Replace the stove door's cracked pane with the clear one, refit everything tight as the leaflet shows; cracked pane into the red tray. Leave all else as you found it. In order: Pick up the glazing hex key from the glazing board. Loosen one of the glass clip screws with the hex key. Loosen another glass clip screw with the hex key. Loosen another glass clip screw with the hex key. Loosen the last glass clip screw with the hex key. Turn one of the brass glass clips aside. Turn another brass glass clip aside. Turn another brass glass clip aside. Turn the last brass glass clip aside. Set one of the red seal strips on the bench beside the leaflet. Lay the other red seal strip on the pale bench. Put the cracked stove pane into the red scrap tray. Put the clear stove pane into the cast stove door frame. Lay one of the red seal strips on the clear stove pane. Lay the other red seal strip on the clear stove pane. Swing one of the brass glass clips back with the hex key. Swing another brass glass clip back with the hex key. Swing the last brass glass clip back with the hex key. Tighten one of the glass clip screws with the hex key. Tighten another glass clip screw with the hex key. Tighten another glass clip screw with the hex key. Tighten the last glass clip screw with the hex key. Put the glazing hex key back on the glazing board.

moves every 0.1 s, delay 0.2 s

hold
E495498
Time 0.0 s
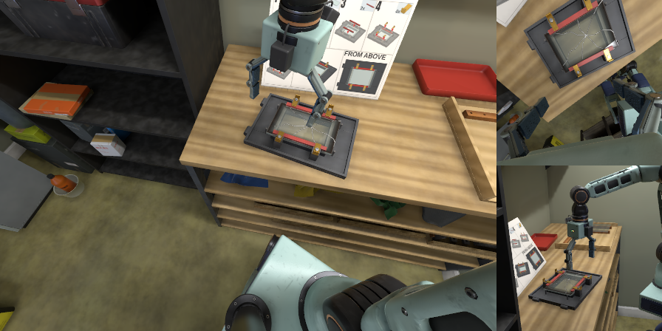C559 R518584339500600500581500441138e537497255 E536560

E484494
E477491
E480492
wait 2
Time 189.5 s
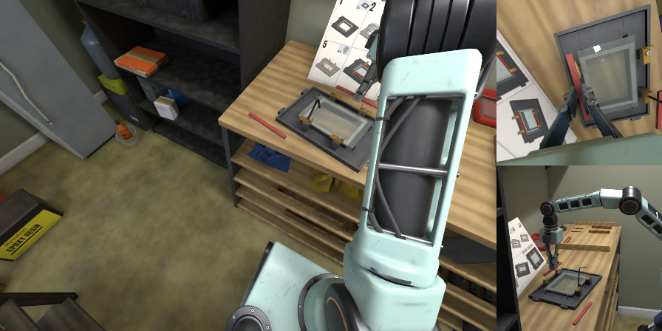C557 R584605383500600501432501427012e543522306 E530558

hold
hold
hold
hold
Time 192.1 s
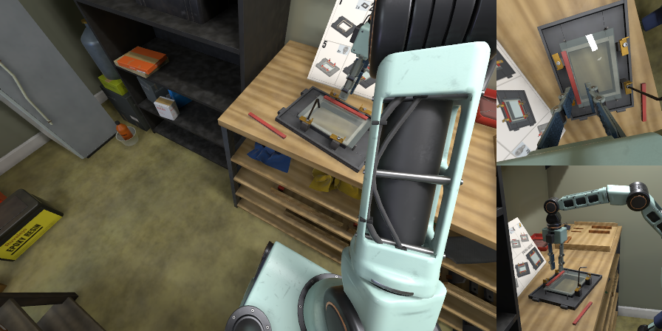C557 R572598382500600500432500427030e536517300 E530558

R455494490
R456501490
R458506491
R458512492
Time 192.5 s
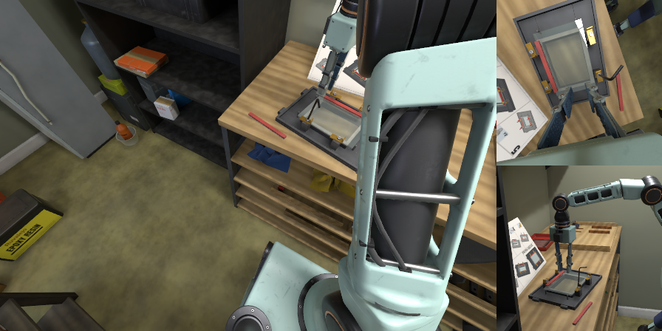C557 R552593378500600500432500427030e529512292 E530558

R457518491500500500500
R458525490
R459530491
R459536491
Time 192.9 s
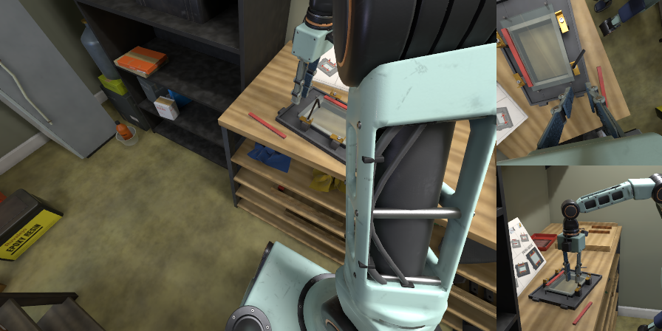C557 R533599374500600500432500427030e522511288 E530558

R463536492
R476524495
R493507499
hold
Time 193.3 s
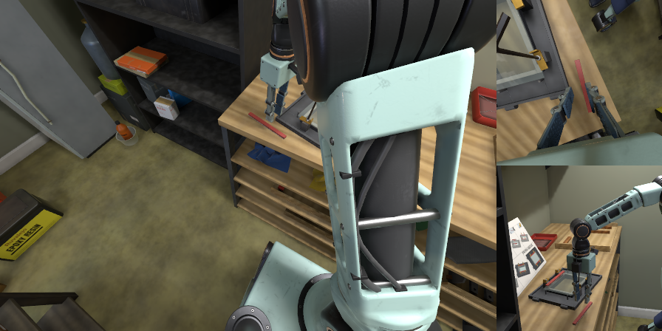C557 R517614371500600500432500427030e516513288 E530558

hold
R500508500500501500500e495504502
R501515500
R501518501500501500500
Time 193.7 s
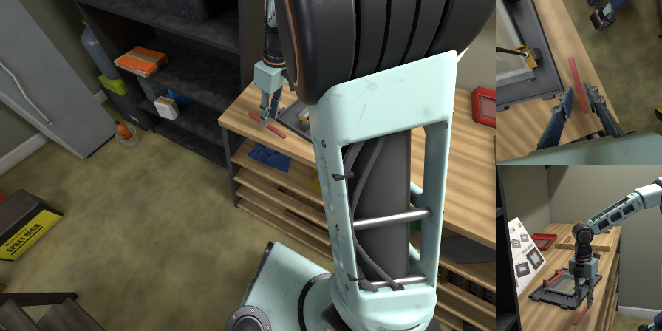C557 R516615371500600500431500427030e515514289 E530558

R501515501
R500510501
R500504500
hold
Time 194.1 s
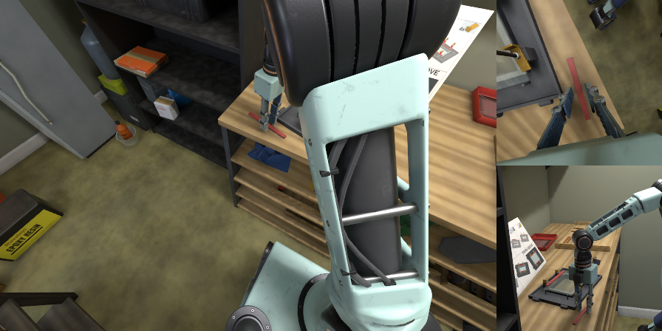C557 R516622371500600500430500428030e514516291 E530558

hold
R500500500500500500470
hold
hold
hold
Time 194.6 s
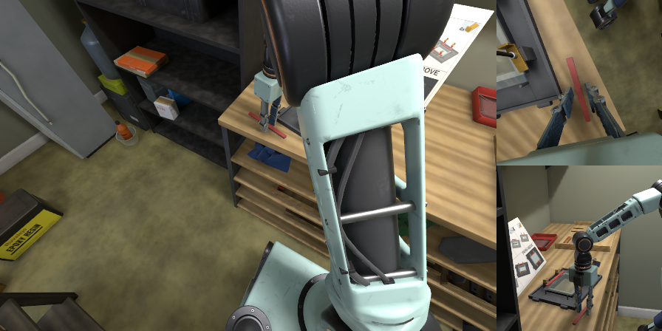C557 R516622371500600500431500428028e514515291 E530558

hold
hold
hold
hold
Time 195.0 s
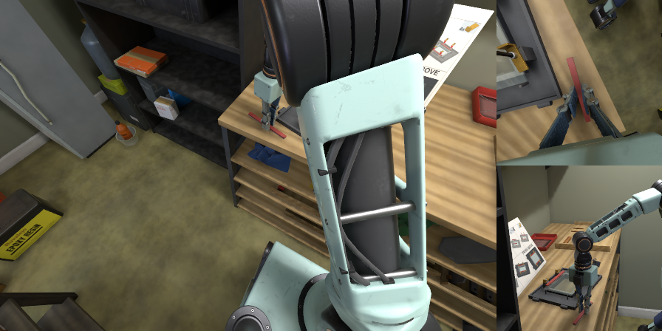C557 R516622371500600500431500428012e514515291 E530558

R500489500
R500476500
R500457500
R500445500
R504440499
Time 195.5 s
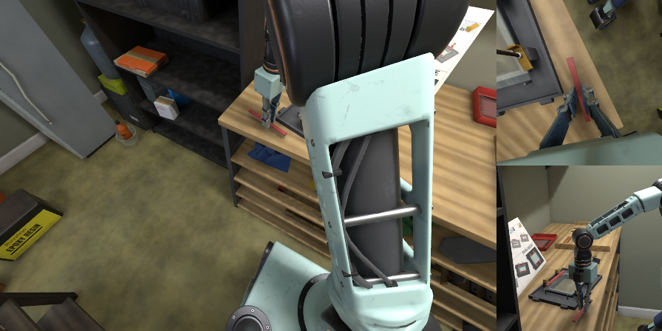C557 R517615371500600500431500428012e515513288 E530558

R508445498
R516453497
R524463495
R536473493
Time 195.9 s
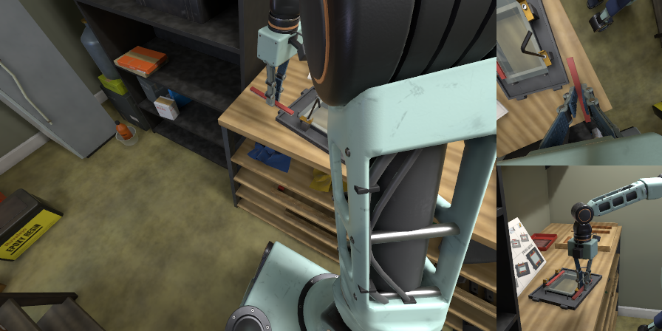C557 R519591370500600501431500428012e520508282 E530558

R544481492
R553490490
R557497489
R556505489
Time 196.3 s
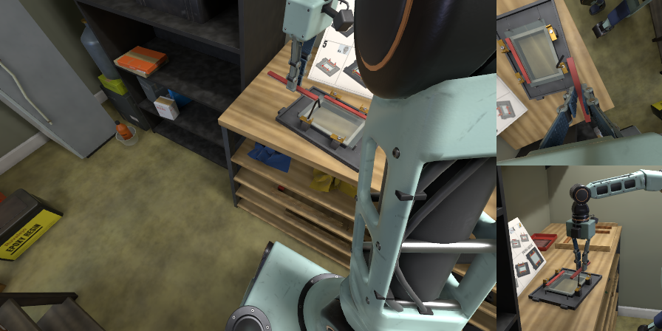C557 R535580367500600500431500428012e527505279 E530558

R550512490500499500500
R538524493
R525536496
R512549498e495506512
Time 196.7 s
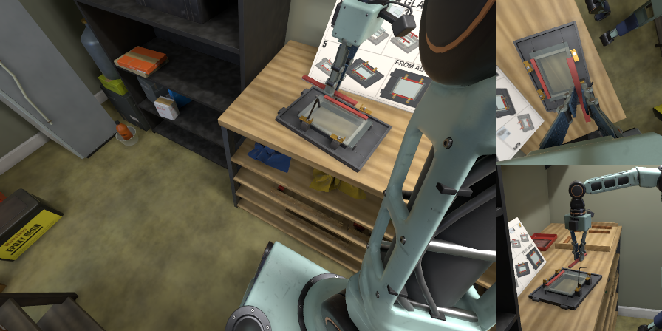C557 R558583362499600500431500428012e533504279 E530558

R504554499500500499500e493508514
R500535500
hold
hold
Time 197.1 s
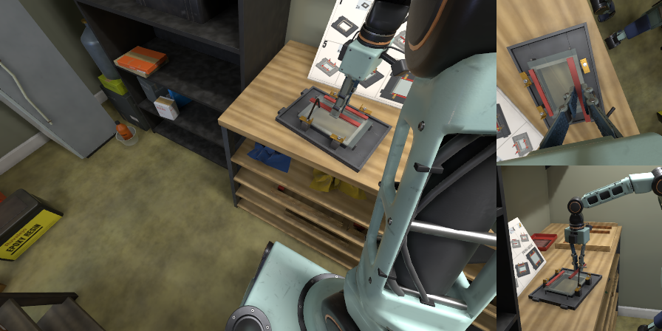C557 R563604361500600499431499427012e532507284 E530558

hold
R498513498
R496524496
R497522497
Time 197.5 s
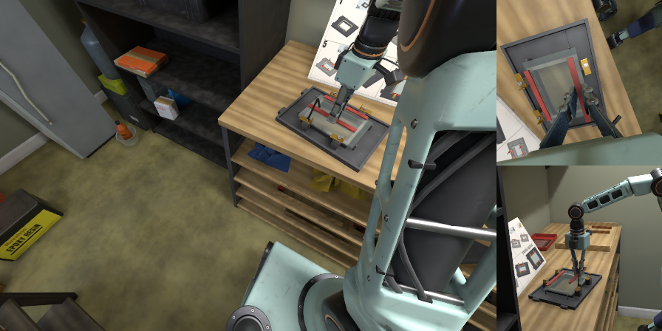C557 R563605362500600500431500427012e532507284 E530558

R498514499
R499507500
R500504500
R499501499
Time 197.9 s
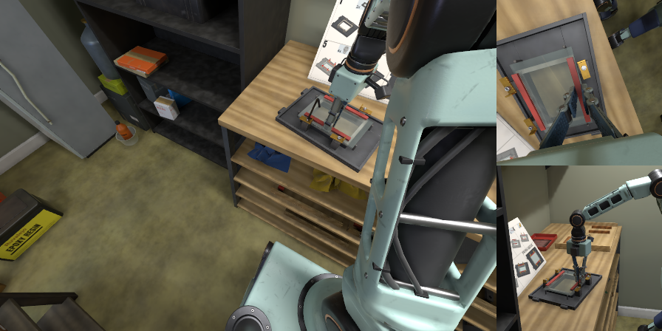C557 R562614360500600500431500427012e531508286 E530558

R498500498
hold
R500500500500500500512
hold
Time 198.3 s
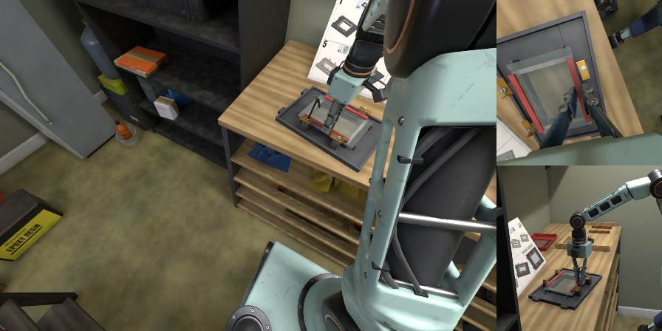C557 R561614360500600500431500427012e531508286 E530558

hold
hold
hold
hold
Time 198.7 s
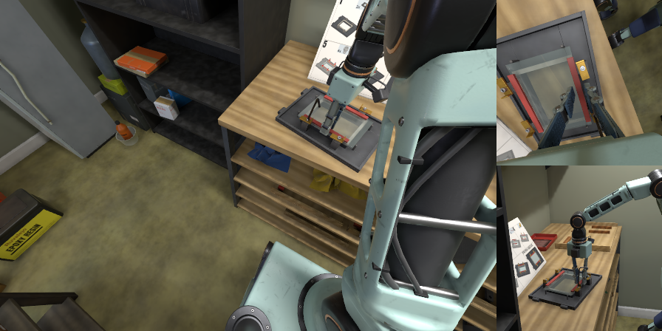C557 R561614360500600500431500427024e531508286 E530558

R500480500
R499459500500496500516
R496447501501478500500
R491449502502458500500
R489453503502449499500
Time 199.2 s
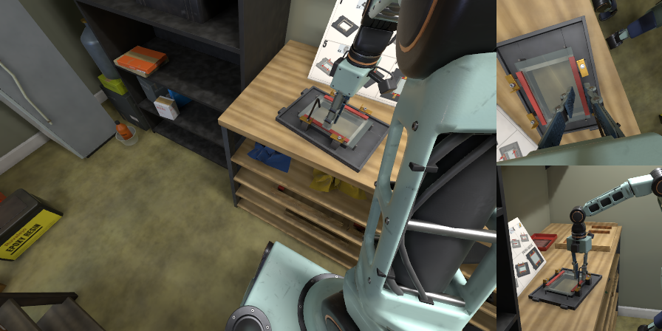C557 R561603360500600501436500423027e533505280 E530558

R489459502502447499500
R488468503501447499500
R489474503502447498500
R489483503502448498500
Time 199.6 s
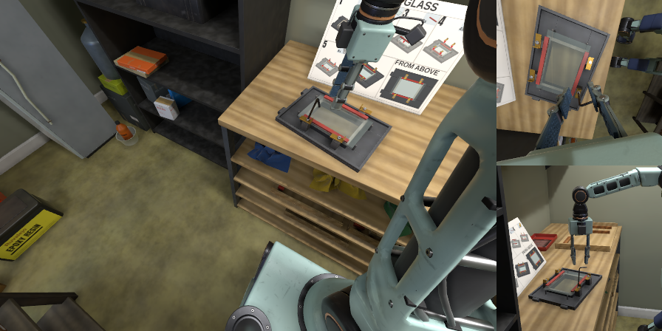C557 R556583361500600504506504400040e536502273 E530558

R489490503502447498500
R488499503502447497500
R489506503502448496500
R489514503502447496500
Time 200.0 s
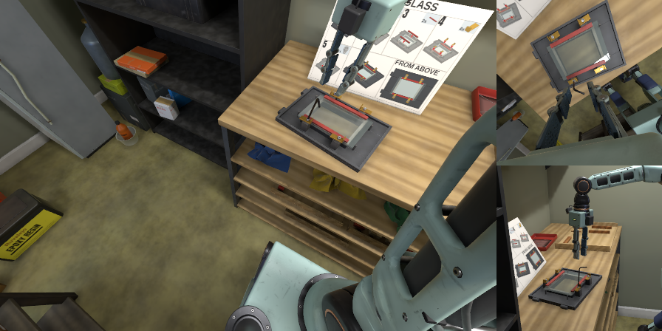C557 R552577363500600507575505434040e538501271 E530558

R490518503502452497500
R493513502502469498500
R498504501501489499500
R500500500
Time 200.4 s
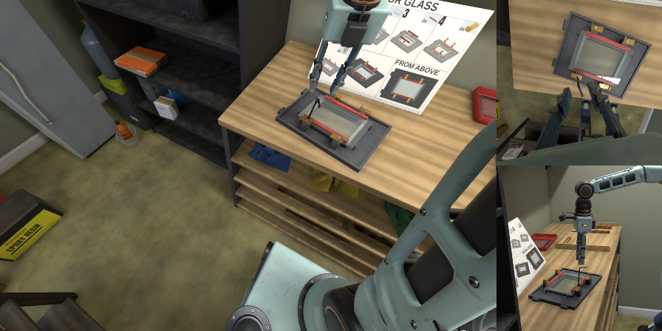C557 R547583364499600509600501501040e539500270 E530558

R500500500500500500500e496500500
hold
hold
hold
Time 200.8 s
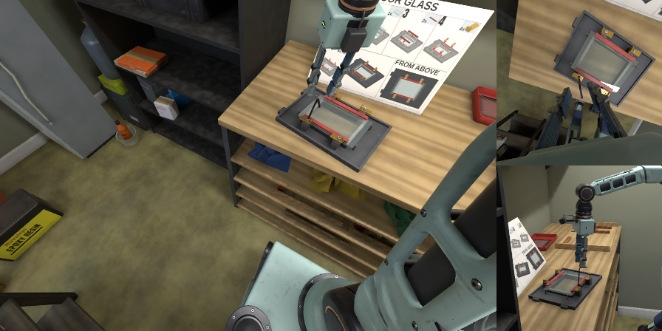C557 R547583364500600510600500505040e538500270 E530558

R501511502499504502500
R502521504499507503488
R502522504499505502500
R500515502500502501500
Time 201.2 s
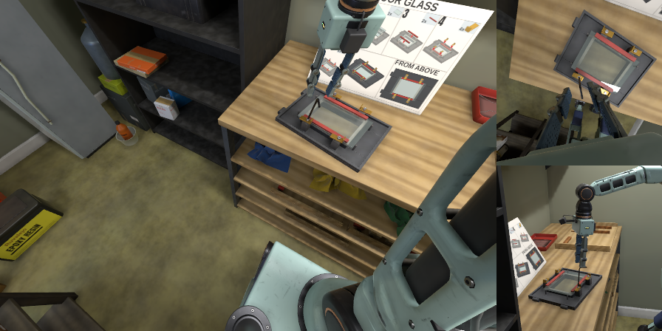C557 R547586365498600509600502501040e538501273 E530558

R499507500
R500502500
hold
R500500500500500500472
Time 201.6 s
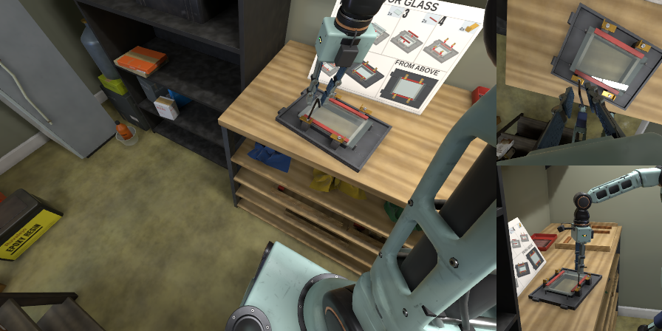C557 R547592365497600509600503498028e538502274 E530558

hold
hold
hold
hold
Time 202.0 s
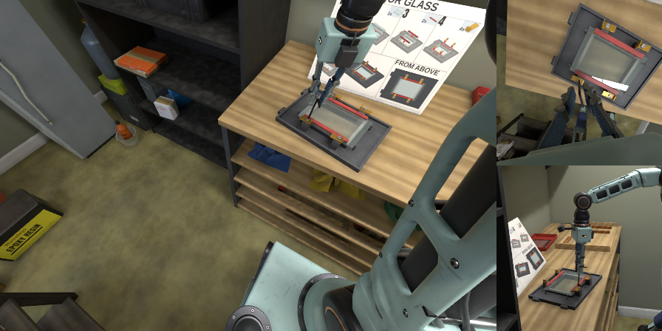C557 R547592365497600509600503498008e538502274 E530558

hold
hold
hold
R499494504495500498500
R495490507491500497500
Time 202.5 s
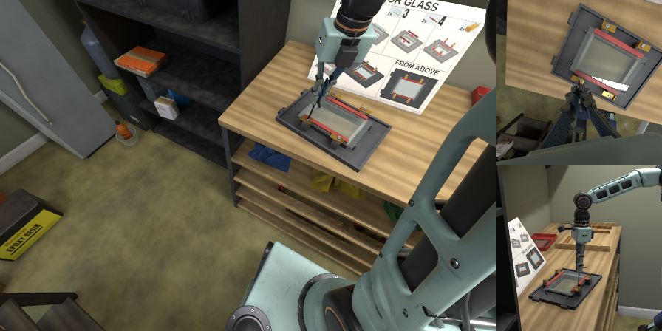C557 R547592365497600509600503498004e538502274 E530558

R486494506493500498500
R480498501
R485501498
R495505499
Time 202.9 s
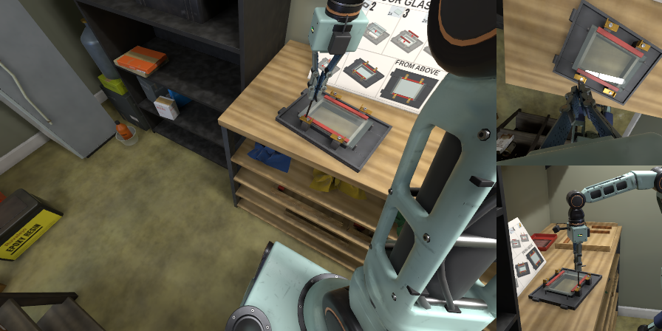C557 R542589367500600500600500498004e535505281 E530558

hold
hold
hold
hold
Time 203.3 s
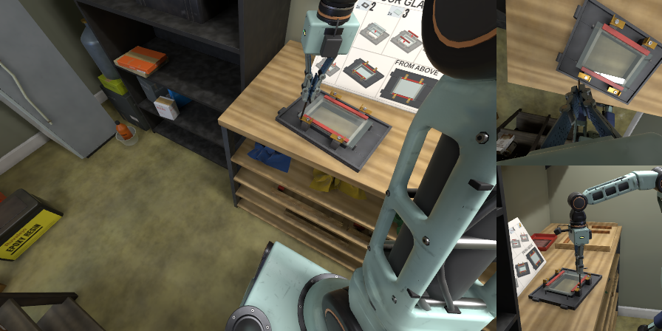C557 R541590367500600500600500498004e535505281 E530558

R500506500
R500511501
R500510504
R501504508
R502500510
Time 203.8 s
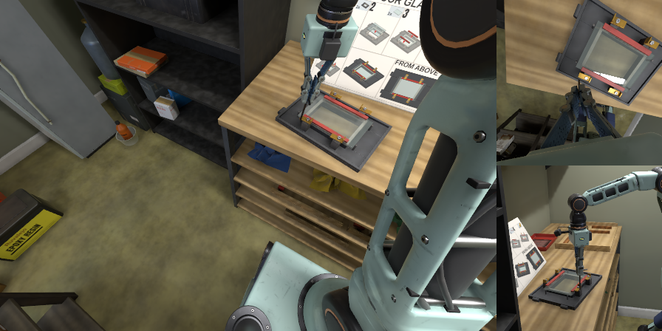C557 R541593367500600500600500498004e535505282 E530558

R504499509
R506500507
R507500506
R508500505
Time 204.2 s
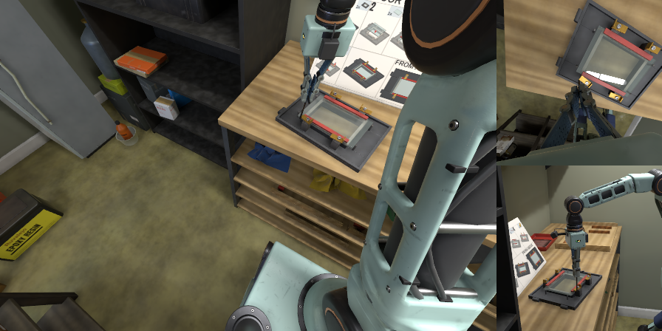C557 R542593371500600500600500498004e535507285 E530558

R509500504
R510499502
R510499501
R506500500
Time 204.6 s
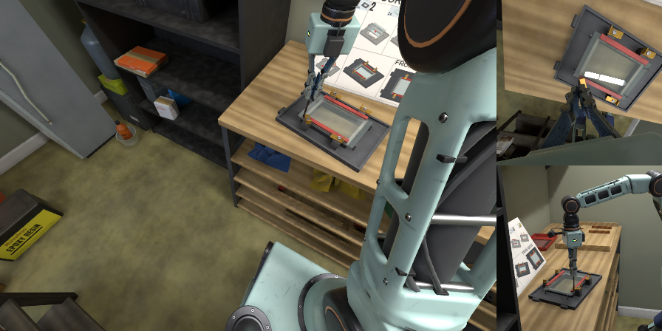C557 R546594373499600500600501498004e536508287 E530558

R503500499500500499500
hold
R500497500
R499487501
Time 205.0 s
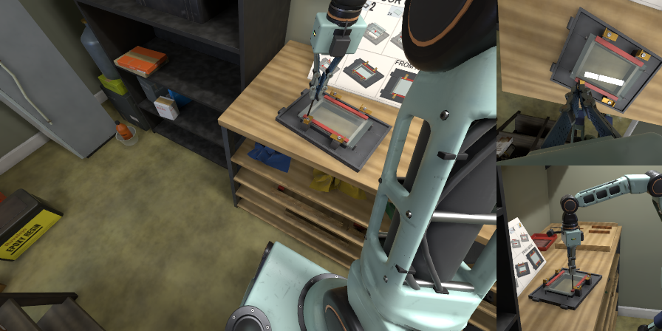C557 R548593373500600500600500498004e536508287 E530558

R500477498
R508482484
R516494469
R520500463
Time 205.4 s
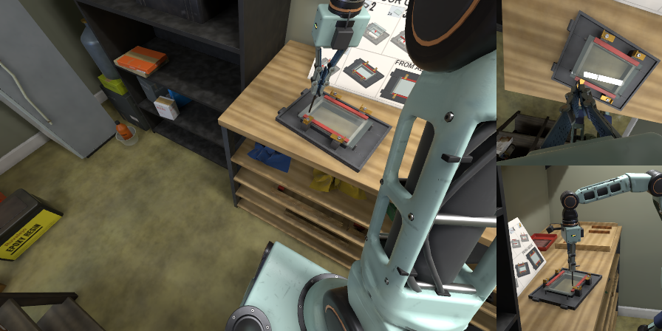C557 R549587372501600500600500498004e537506283 E530558

R520500462
R520500462
R518501465
R511507478
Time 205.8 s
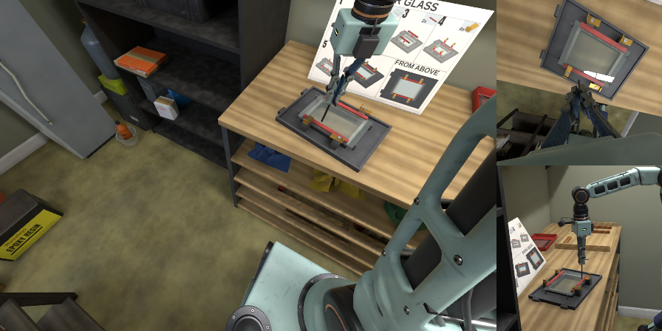C557 R557587356500600501600500498004e541500269 E530558

R504512493
R501510500
hold
R500500500
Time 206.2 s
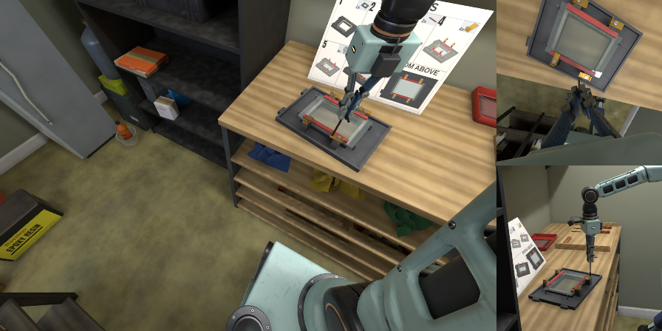C557 R561590348500600500600500498004e541499265 E530558

hold
R499501500
R499506500
R499510501
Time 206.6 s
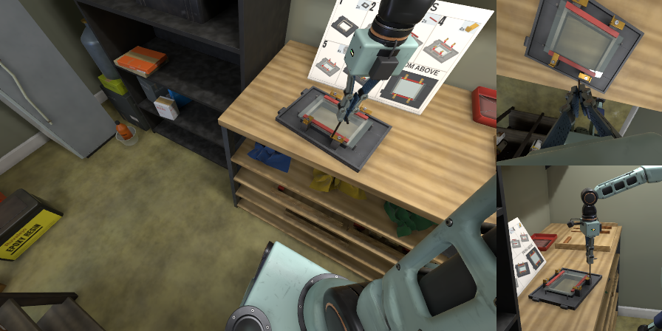C557 R561590348500600500600500498004e541499265 E530558

R500508505
R502503509
R504500511
R507500510
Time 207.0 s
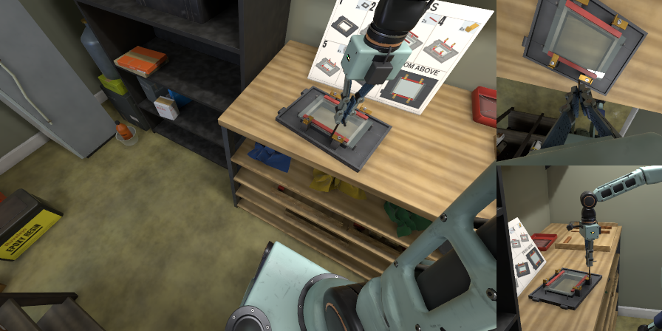C557 R561593350500600500600500498004e541500268 E530558

R509499508
R510499506
R511500503
R511500501
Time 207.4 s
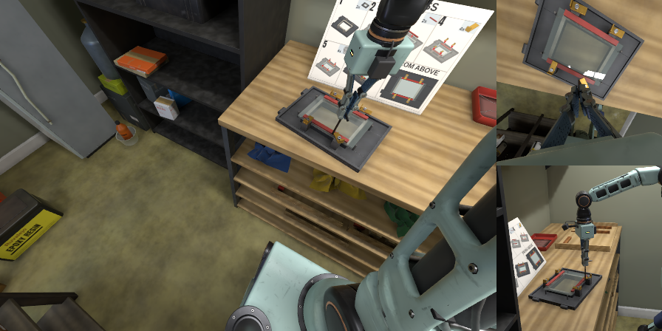C557 R565593354500600500600500498004e542501272 E530558

R508500500
R504500500
hold
R500497500
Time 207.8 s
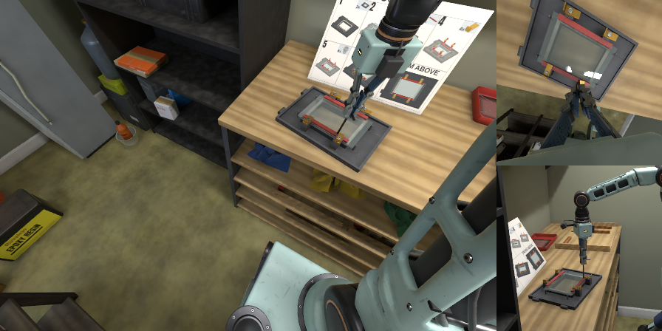C557 R568593354500600500600500498004e543501273 E530558

R499487500
R501477502
R515482512e500505513
R530493523
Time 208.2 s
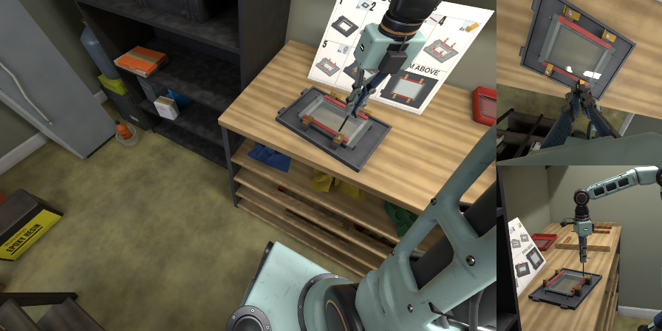C557 R568588355501600500600499498004e543501272 E530558

R537501530
R539501530
R539501529
R538501528
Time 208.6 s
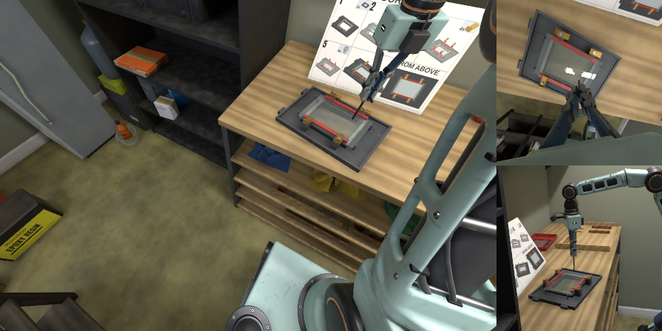C557 R583586366500600499600500498004e547508286 E530558

R538500529
R535501527
R522508517
R508514506
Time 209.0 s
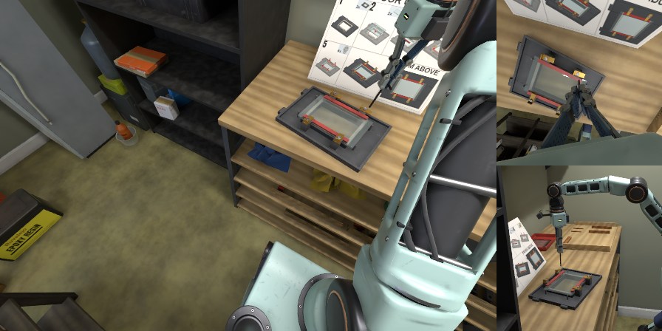C557 R599586377500600499600500497004e557519301 E530558

R499509500
R499502500
hold
hold
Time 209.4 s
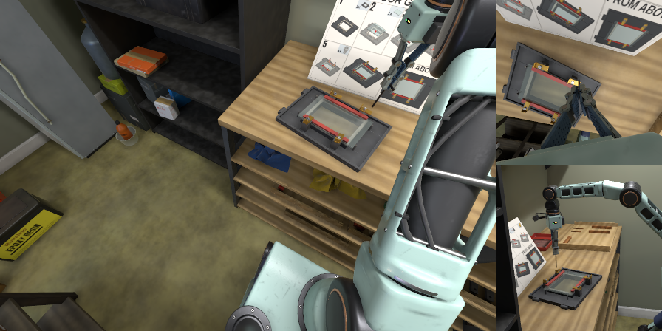C557 R601590379500600500600500498004e558521302 E530558

R500506499
R500511499
R499509496
R499503492
R498499490
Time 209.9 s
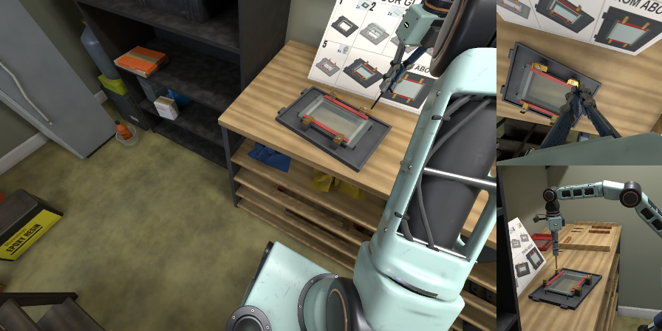C557 R601593379500600500600500497004e557520302 E530558

R496499491
R494500493
R493500493
R492500494
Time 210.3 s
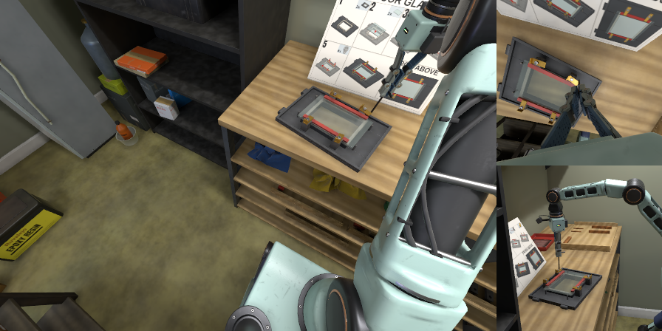C557 R600593375501600500600499498004e555517298 E530558

R491500496
R490500498
R490500500
R493500501
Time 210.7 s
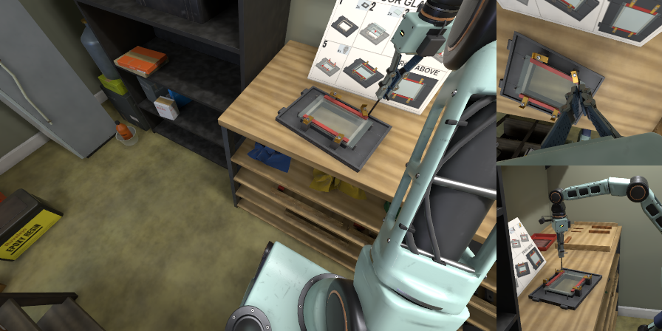C557 R596593373501600500600499497004e553515296 E530558

hold
R499499500500500501500
R500497500
R500486500
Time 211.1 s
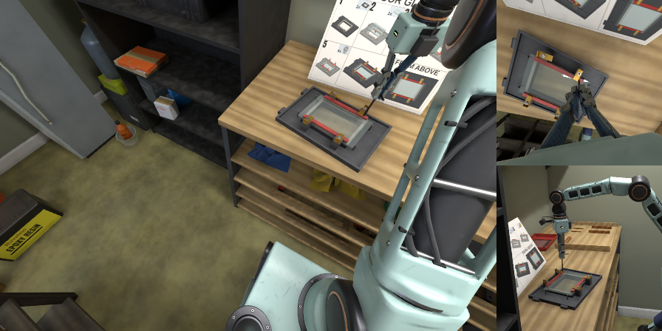C557 R594594373500600500600500498004e552514296 E530558

R499477502
R493482515
R485495530501500499500
R480502538
